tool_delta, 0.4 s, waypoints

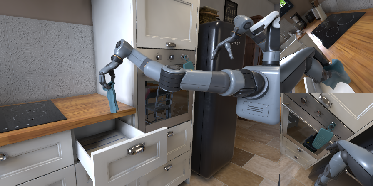R 541 -14 1077, 0 100 0, -60 0 80, 96, tips 17 -13 122, 29 106 123, 6 107 125, -18 107 121. L -175 131 871, 7 99 10, 90 -10 42, 7, tips 18 -31 123, 24 -54 125, 6 -54 125, -13 -48 121. Camera 1201, 0 19 98, 100 1 0

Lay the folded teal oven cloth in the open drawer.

R501497499500500500500 L424552532499500499493t500488497i499508497m500504498r500501500
